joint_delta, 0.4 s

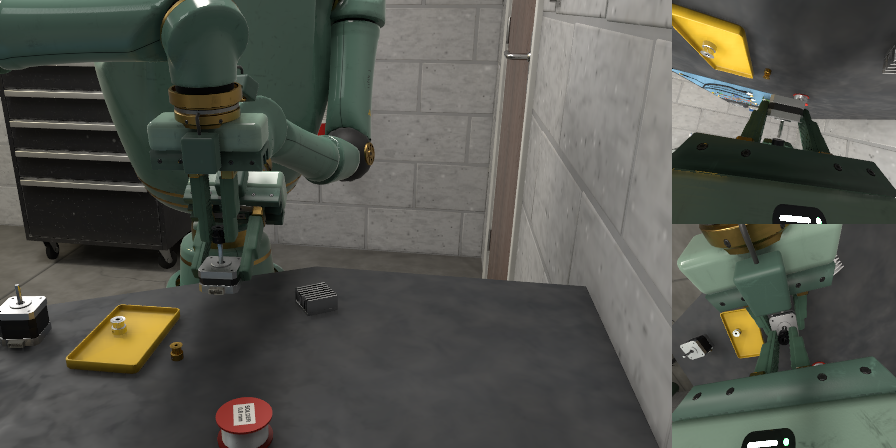R joints 84 31 -81 92 120 -112 127, 499 -131 127, -7 4 -100, 49 87 0, 15. L joints 26 -9 -50 97 8 -75 46, 495 -128 81, 71 -41 -57, 49 87 -1, 42. Torso joints 313. Camera 1116 -278 358, -85 39 -34, 42 91 0

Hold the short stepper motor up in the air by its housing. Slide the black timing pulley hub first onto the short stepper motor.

R490499501496488508492485 L500500500501500500500490
